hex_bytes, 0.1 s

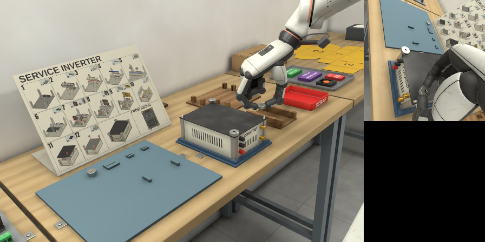R 195 405 921, -2 100 1, -99 -2 -11, 8, tips 25 46 154, 25 86 156, 9 64 89, -14 61 80, -31 60 72. Base. Camera 512, -3 42 91, 100 7 0

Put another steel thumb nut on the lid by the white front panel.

7FE7EA8347FE8037F0FFF800800800800800800800800800800800800800800800800800800
